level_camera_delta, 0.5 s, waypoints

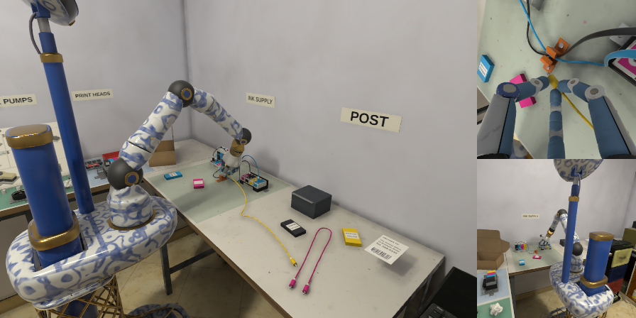R -64 540 1223, -33 86 40, 55 51 -66, 10, tips 0 -21 147, 9 5 145, -8 3 145. Base. Camera 602, 0 36 93, 100 0 0

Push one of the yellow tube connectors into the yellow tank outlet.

R499500501500500500497t500500500i486499493m514499493 B500500500
